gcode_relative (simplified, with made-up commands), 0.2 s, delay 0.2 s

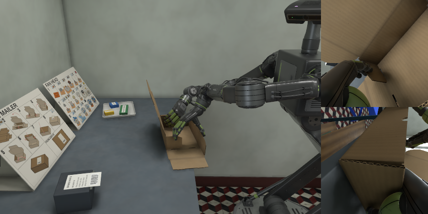R 628 -126 25, 73 7 -68, -9 100 0, 14, tips 13 32 124, 21 59 124, 4 62 125, -13 62 121, -28 61 109. L 530 92 62, -9 28 -95, -99 -16 4, 96, tips 15 20 119, 21 -112 121, 5 -112 121, -13 -114 117, -28 -111 97. Base. Camera 610 1115 605, 5 -93 -36, -100 -4 -2

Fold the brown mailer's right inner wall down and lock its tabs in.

T1 G91 G1 X0.0 Y0.2 Z1.5 A0.0 B0.0 C0.0 S50.0
T1 M100 (thumb) 0.3 1.2 0.1
T1 M100 (index) 0.0 1.3 -0.3
T1 M100 (ring) 0.0 3.5 0.1
T1 M100 (little) 0.2 2.8 -0.6
T2 G91 G1 X-0.7 Y1.4 Z0.9 A-4.8 B-0.6 C-0.1 S96.0
T2 M100 (index) 0.2 -1.1 -0.8
